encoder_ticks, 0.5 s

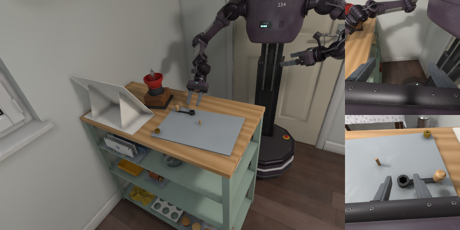R joints -7 49 -11 112 -13 -41 -122, 568 -316 947, 82 -3 -58, -3 -100 1, 44. L joints 9 67 -14 128 -69 42 -147, 289 103 1088, -31 -88 -36, -95 33 0, 110. Torso joints 793. Base. Camera 1443 98 1574, -69 -44 -58, -44 89 -15
1967,2605,1926,3322,1905,1585,657,44,2155,2809,1889,3499,1264,2527,372,110,793,0,0,2048

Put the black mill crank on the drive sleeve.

1995,2586,1891,3272,1932,1608,626,44,2156,2809,1888,3499,1263,2527,372,110,793,0,0,2048
